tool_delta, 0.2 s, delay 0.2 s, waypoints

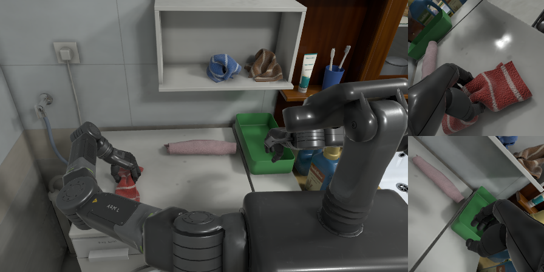R 243 623 787, -5 98 19, -24 -20 95, 26, tips 15 27 125, 21 67 126, 4 67 125, -12 68 122, -28 70 109. L -246 760 782, 1 100 0, -99 1 -13, 19, tips 15 -29 124, 21 -63 125, 4 -62 125, -12 -57 122, -28 -59 109. Base. Camera 786, 2 58 82, 100 -3 0

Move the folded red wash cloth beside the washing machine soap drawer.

R500500500500500500499t500500500i500501500m500501500r500500500l501500500 L500501508499500501499t500500501i500500500m500500500r500500500l500500500 B500500500
